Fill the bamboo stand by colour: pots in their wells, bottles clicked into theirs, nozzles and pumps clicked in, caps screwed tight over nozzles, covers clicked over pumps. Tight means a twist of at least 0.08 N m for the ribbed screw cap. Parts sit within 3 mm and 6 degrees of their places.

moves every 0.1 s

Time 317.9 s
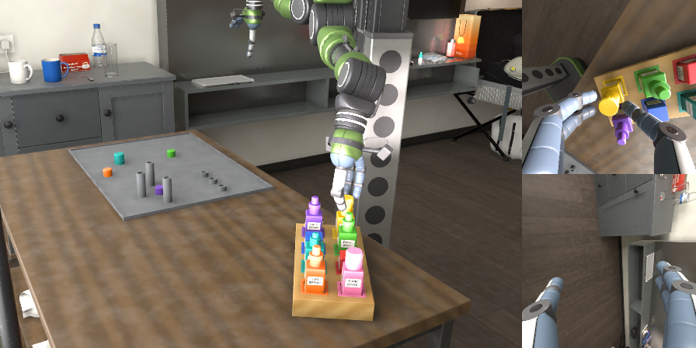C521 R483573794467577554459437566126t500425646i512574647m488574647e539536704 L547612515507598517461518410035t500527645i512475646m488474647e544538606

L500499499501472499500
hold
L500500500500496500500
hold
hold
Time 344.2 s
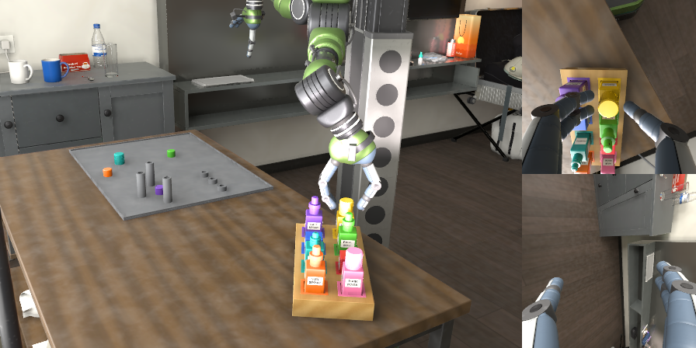C521 R483573794467577554459436566126t500425646i512574647m488574647e539536704 L547615515498600500599502488040t500529645i512471647m488472646e542537600

L500508500
L500512500
L501515500
L501514501
L501511501
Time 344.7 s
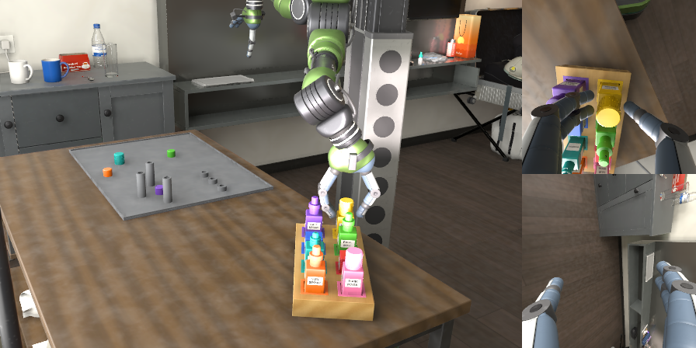C521 R483573794467577554459437566126t500425646i512574647m488574647e539536704 L547620515498600500600502493041t500529645i512471647m488472646e542537598

L500506501
L500503500
hold
hold
hold
Lt500495500i500506499m500504500
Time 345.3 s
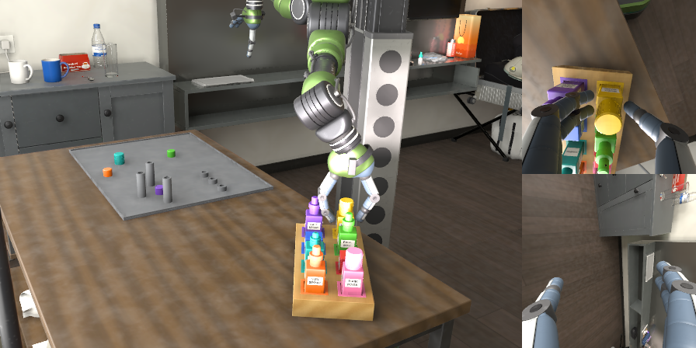C521 R483573794467577554459436566126t500425646i512574647m488574647e539536704 L547622515498600500600502493040t500529645i512471647m488472646e542537597

hold
Lt500495500i500505500m500504500
Lt500495500i500504500m500504500
Lt500501500i500499500m500504500
Lt500495498i500504499m500503499
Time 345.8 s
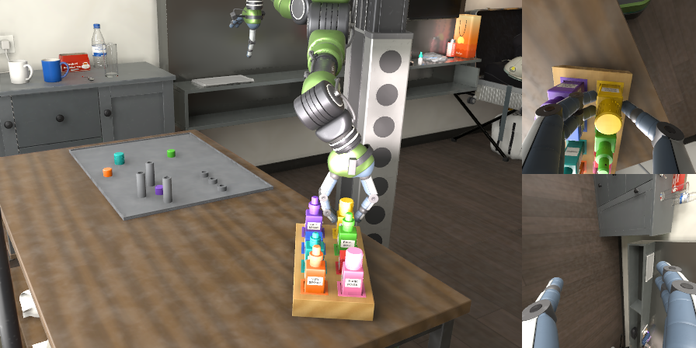C521 R483573794467577554459436566126t500425646i512574647m488574647e539536704 L547622515498600500600502493032t500525646i512476647m488477647e542537597

Lt500484494i500512496m500510497
Lt500474489i500519493m500518494
L501498501t500474489i500521493m500520493
L501496501i500522492m500521492
L501495501
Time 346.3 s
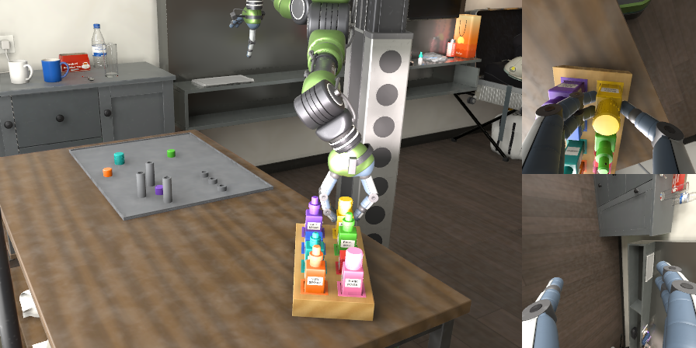C521 R483573794467577554459436566126t500425646i512574647m488574647e539536704 L547621515498600500600502493028t500522644i512477646m488477646e542537597

L501495501
hold
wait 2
L500500500
hold
hold
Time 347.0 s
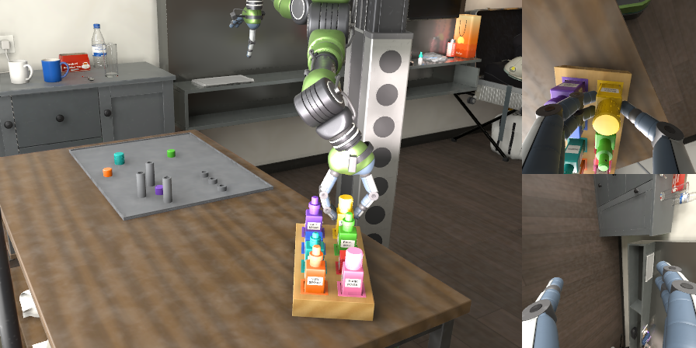C521 R483573794467577554459436566126t500425646i512574647m488574647e539536704 L547621515498600500600502493028t500522644i512477646m488477646e542537598

hold
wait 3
L501501500501499502500
L502503500501499503500
L502504500501499503500
L502503500
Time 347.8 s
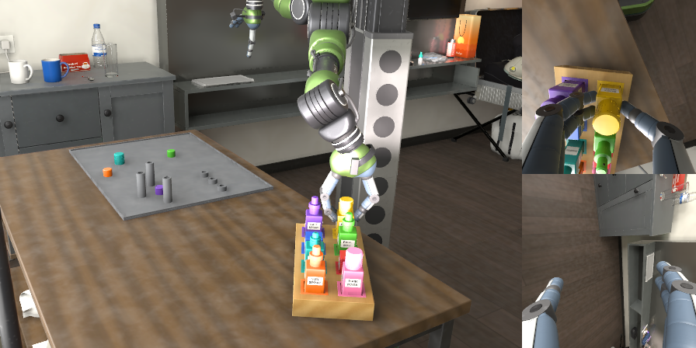C521 R483573794467577554459436566126t500425646i512574647m488574647e539536704 L547622515495600501600505494028t500522644i512477646m488477646e542537597

L501502500
L500502501
L500503501
L500505501
L500509502
